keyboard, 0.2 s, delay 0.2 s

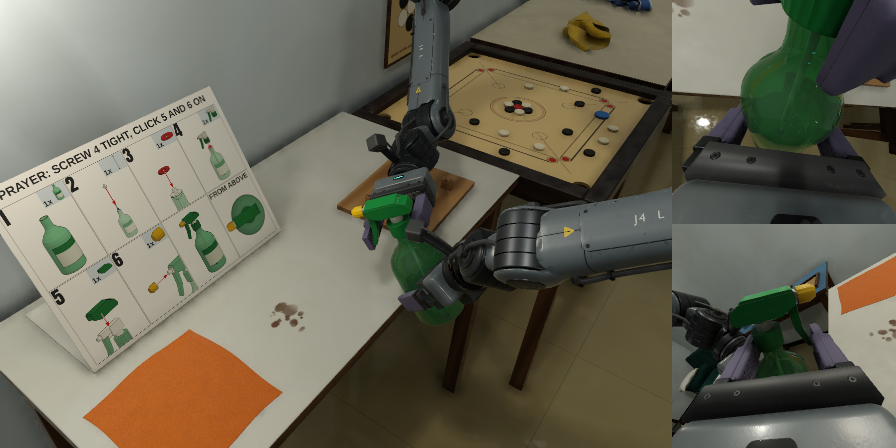R 88 544 653, -25 9 -96, -84 47 26, 70. L 148 636 643, -24 77 59, 70 -28 65, 86. Base. Camera 705, 0 63 78, 100 0 0

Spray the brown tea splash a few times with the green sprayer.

R> d19 f18 s19 k1 q2 l5 x1 L> d25 f12 s17 k1 q2 l5 x5
